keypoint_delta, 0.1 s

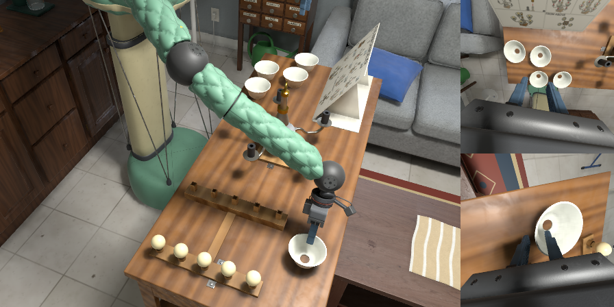R 258 1047 672, -14 92 -36, -34 -39 -86, 31. L 305 749 1530, 0 100 0, -52 0 -85, 38. Camera 1101, 1 72 70, 100 -1 0

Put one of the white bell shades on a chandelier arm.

R501500500489489475510512526 L500500500
